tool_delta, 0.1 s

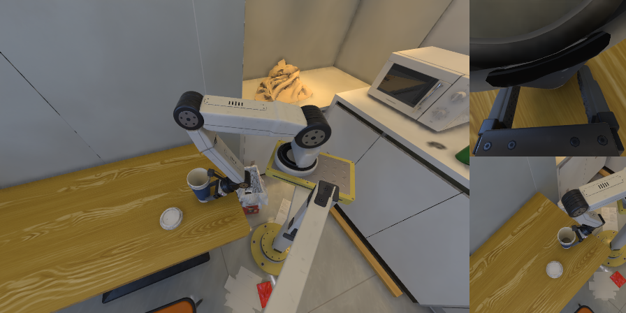R -116 663 369, -81 59 3, 4 0 100, 59. Camera 1444, 0 75 66, 100 0 0

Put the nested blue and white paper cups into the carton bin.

R514513484496500503490
